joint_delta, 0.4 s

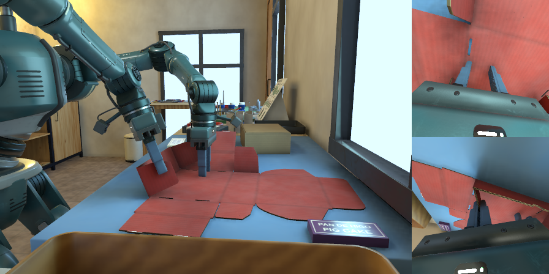R joints 119 24 -128 115 -100 56 -119, 460 -97 64, 37 0 -93, -46 87 -19, 3. L joints 102 15 -120 76 -71 67 -127, 523 76 15, 0 0 -100, -3 -100 0, 39. Torso joints 346. Base. Camera 690 -740 250, -19 97 -17, 98 19 -1

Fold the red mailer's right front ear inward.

R505458491508515483179501 L484493493488495493497501 B500500500
